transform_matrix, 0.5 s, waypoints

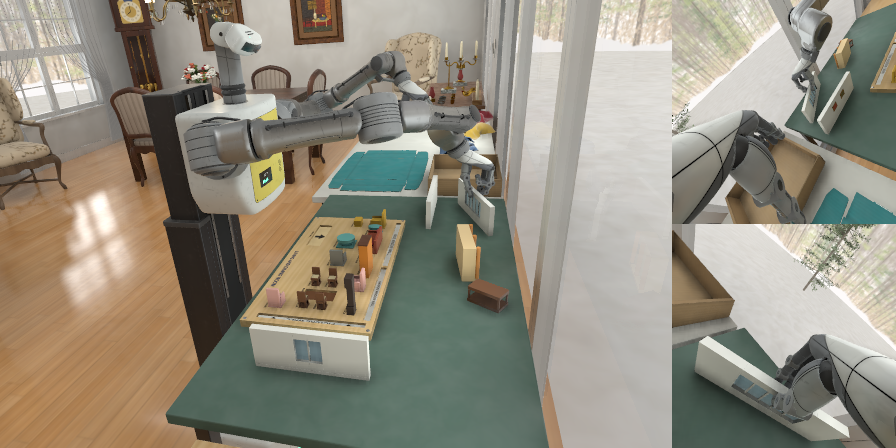R 690 231 86, 0 0 -100, 95 32 0, 8, tips 16 35 135, 27 59 136, 7 60 135, -11 43 68. L 474 541 235, 0 0 -100, -87 50 0, 104, tips 9 10 133, 25 -112 135, 7 -113 135, -11 -113 131. Base. Camera 645 -1125 596, -26 87 -41, 96 25 -8
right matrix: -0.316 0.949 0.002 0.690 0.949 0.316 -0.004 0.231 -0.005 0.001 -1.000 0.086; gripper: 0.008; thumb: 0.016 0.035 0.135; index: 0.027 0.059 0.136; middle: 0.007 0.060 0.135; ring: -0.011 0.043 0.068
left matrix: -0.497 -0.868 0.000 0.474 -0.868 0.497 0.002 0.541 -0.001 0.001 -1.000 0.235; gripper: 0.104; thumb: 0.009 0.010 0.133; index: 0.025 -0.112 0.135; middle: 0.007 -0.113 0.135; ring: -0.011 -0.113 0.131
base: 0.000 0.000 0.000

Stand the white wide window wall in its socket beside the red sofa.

right matrix: -0.273 0.962 0.003 0.658 0.962 0.273 0.002 0.198 0.001 0.003 -1.000 0.151; gripper: 0.000; thumb: 0.020 0.066 0.122; index: 0.022 0.043 0.130; middle: 0.006 0.047 0.128; ring: -0.011 0.044 0.062
left matrix: -0.497 -0.868 0.000 0.473 -0.868 0.497 0.002 0.541 -0.001 0.001 -1.000 0.235
